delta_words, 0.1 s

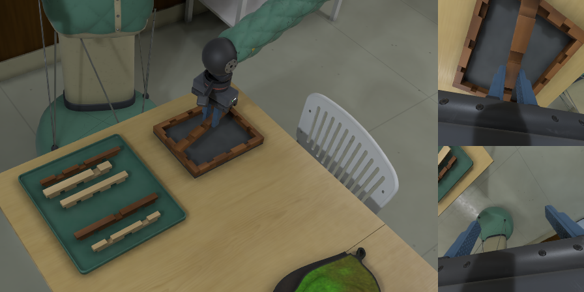R -505 807 968, 0 100 0, -97 0 -22, 110. L 102 1044 1067, 0 100 0, -80 0 59, 19. Camera 1120, 9 73 68, 99 -12 0

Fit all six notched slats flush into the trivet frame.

R right 1 tipaway 0 L right 21 down 12 away 20 cw 13 close 19
